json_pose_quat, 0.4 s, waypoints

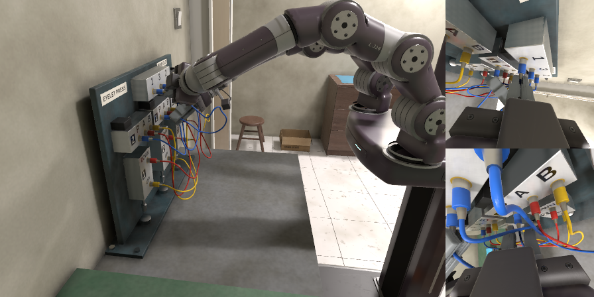R 693 93 293, 64 49 -59, 0 -77 -64, 18. L 692 128 382, 64 -66 -39, 1 -50 86, 5. Base. Camera 428 923 592, 13 -90 -42, -99 -15 0
{"right": {"position": [0.693, 0.093, 0.293], "rotation": [0.321, -0.883, 0.120, -0.322], "gripper": 0.018}, "left": {"position": [0.692, 0.128, 0.382], "rotation": [0.468, 0.814, 0.174, 0.296], "gripper": 0.005}, "base": [0.000, 0.000, 0.000]}

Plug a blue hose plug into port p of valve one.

{"right": {"position": [0.690, 0.093, 0.294], "rotation": [0.321, -0.882, 0.119, -0.323]}, "left": {"position": [0.706, 0.127, 0.384], "rotation": [0.468, 0.814, 0.173, 0.296], "gripper": 0.000}}
